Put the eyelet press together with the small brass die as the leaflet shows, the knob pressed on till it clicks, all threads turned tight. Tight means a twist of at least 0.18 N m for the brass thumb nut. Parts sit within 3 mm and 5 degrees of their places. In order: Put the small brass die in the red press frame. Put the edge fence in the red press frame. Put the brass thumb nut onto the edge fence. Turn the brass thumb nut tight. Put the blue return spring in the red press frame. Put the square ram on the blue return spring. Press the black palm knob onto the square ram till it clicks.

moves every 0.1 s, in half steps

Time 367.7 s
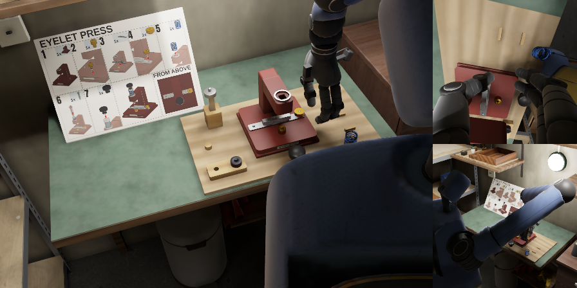C546 R549710475499600501537501407041t500467676i515531678m485531678e641572450

R575492434499514499500
R569494440499512499500
R559494449499512499500
R543496461499510499500
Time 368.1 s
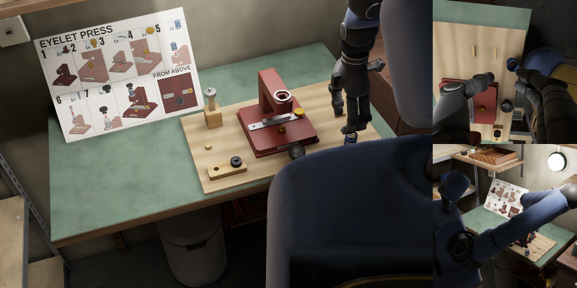C546 R564709463499600501528501404042t500467676i515531678m485531678e657571444

R525496474
hold
R500498497
hold
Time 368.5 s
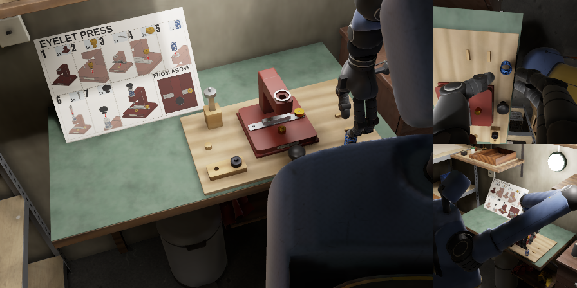C546 R566709461500600500527500404042t500467676i515531678m485531678e660570443

hold
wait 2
R500508497e501504501
R503522497e501514507
R503542497e501530518
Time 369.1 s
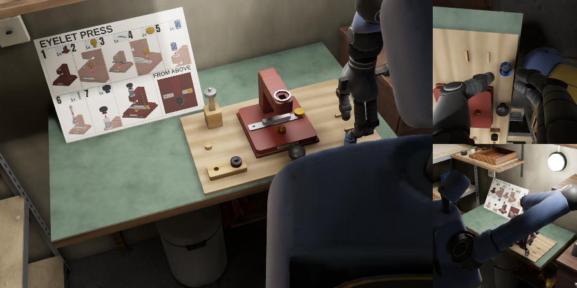C546 R566710461500600500527500404042t500467676i515531678m485531678e660571443

R501554499e499542525
R500550500e498538521
R499534499e499528514
R499514496e501514507
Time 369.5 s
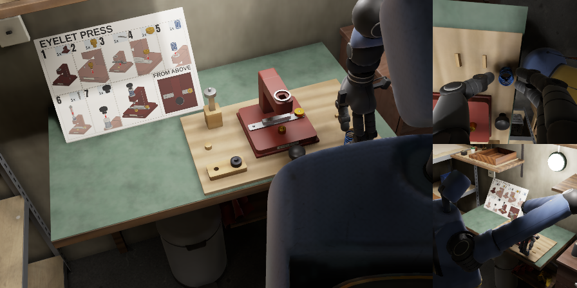C546 R567720461500600500527500404042t500467676i515531678m485531678e659578447

hold
R497498497
hold
hold
hold
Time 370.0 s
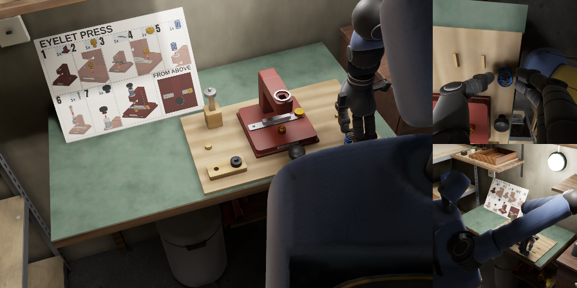C546 R567722461500600500527500404042t500467676i515531678m485531678e658578448

hold
Rt500504500i500496500m500496500
hold
Rt500504500i500496500m500496500
Rt500504500i500496500m500496500
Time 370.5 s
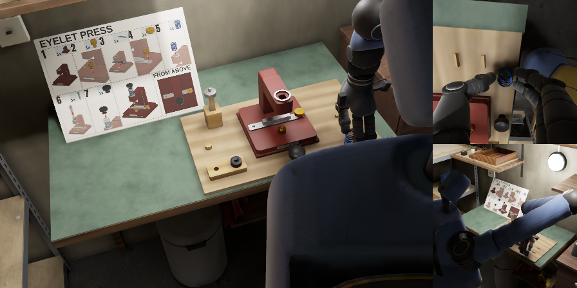C546 R567722461500600500527500404035t500470676i515528678m485528678e658578448

Rt500504500i500496500m500496500
Rt500504500i500496500m500496500
Rt500504500i500496500m500496500
Rt500504500i500496500m500496500
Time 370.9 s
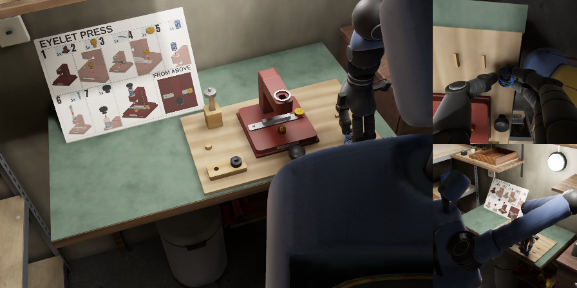C546 R567722461500600500527500404025t500475676i515523678m485523678e659578448

Rt500499500i500501500m500496500
Ri500501500m500496500
Rt500503499i500498499m500499499
Rt500509498i500494499m500497499
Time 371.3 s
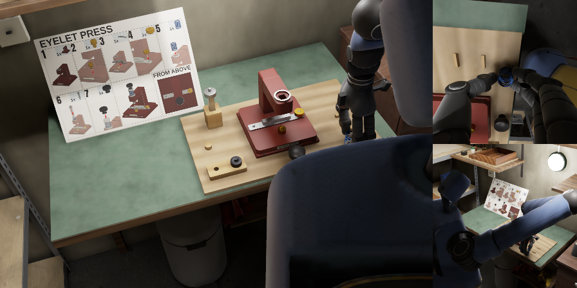C546 R567722461500600500527500404024t500475676i515523678m485520678e659578448

Rt500508498
Rt500505499i500496499
Rt500506498i500495498m500495498
Rt500507498i500494498
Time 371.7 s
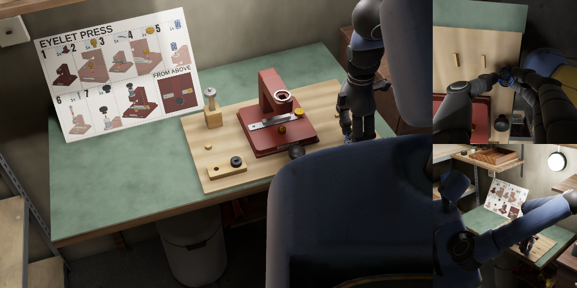C546 R567722461500600500527500404022t500477676i515522678m485521678e658578448

hold
Rt500508497i500493498m500495498
hold
R499492499m500494498
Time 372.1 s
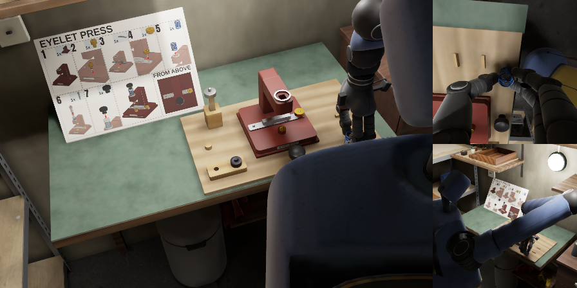C546 R567722461500600500527500404021t500477676i515522678m485521677e658578448

R499480499t500508497
R493466501
R484454501t500509497i500492498
R467440505m500493498
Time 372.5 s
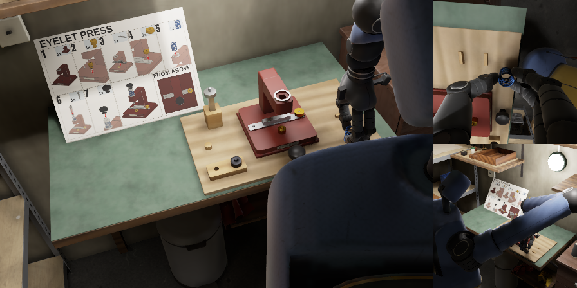C546 R566716461500600500527500404021t500478676i515522678m485521677e659575446

R449426509e467456487
R434416511e455450486
R429412511e453452486
R429412514t500510497i500491497m500492498e451456488
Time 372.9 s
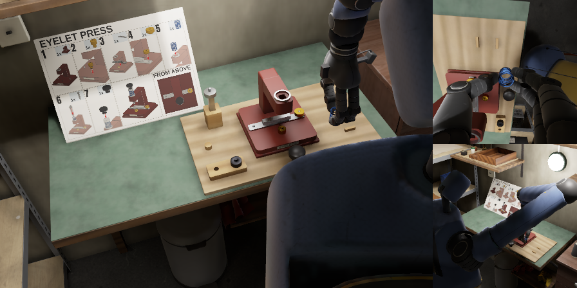C546 R554699464500600500527500404021t500478676i515522678m485521677e650564443

R426416516e445460490
R418422517e438464494
R413428520e431470495
R410438520e428476498
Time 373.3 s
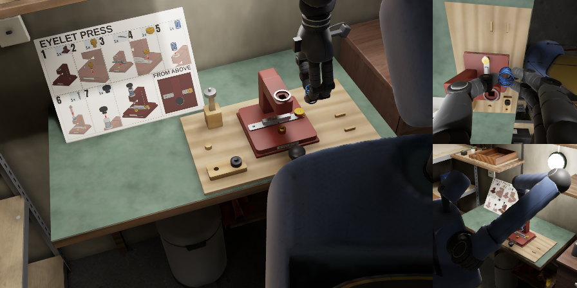C546 R540685467500600500527500404021t500478676i515522678m485520678e636556441

R411454518e428486504
R429478514e439498510
R456504508e461510514
R479514503e484514512
